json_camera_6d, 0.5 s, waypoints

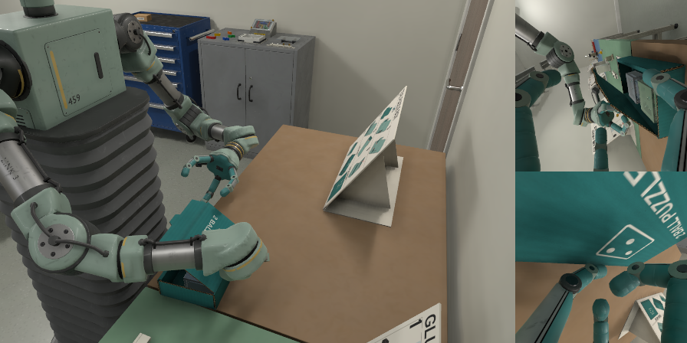R -53 204 869, -9 30 95, 43 -85 31, 10, tips 0 0 147, 17 9 108, -17 10 109. L -137 47 973, -40 60 -69, -22 67 71, 109, tips 0 64 147, 54 -31 147, -54 -31 147. Base. Camera 688, 1 -85 -53
{"right": {"position": [-0.053, 0.204, 0.869], "rotation": [-0.896, -0.440, 0.051, 0.433, -0.846, 0.311], "gripper": 0.010, "thumb": [0.000, 0.000, 0.147], "index": [0.017, 0.009, 0.108], "middle": [-0.017, 0.010, 0.109]}, "left": {"position": [-0.137, 0.047, 0.973], "rotation": [-0.889, -0.437, 0.136, -0.220, 0.668, 0.711], "gripper": 0.109, "thumb": [0.000, 0.064, 0.147], "index": [0.054, -0.031, 0.147], "middle": [-0.054, -0.031, 0.147]}, "base": [0.000, 0.000, 0.000]}

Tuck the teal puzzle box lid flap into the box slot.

{"right": {"position": [-0.054, 0.205, 0.871], "rotation": [-0.896, -0.441, 0.050, 0.433, -0.846, 0.312], "gripper": 0.013, "thumb": [0.000, -0.004, 0.149], "index": [0.017, 0.009, 0.109], "middle": [-0.017, 0.010, 0.109]}, "left": {"position": [-0.145, 0.060, 0.952], "rotation": [-0.889, -0.437, 0.136, -0.220, 0.668, 0.711], "gripper": 0.095, "thumb": [0.000, 0.058, 0.147], "index": [0.046, -0.027, 0.147], "middle": [-0.047, -0.027, 0.147]}, "base": [0.000, 0.000, 0.000]}
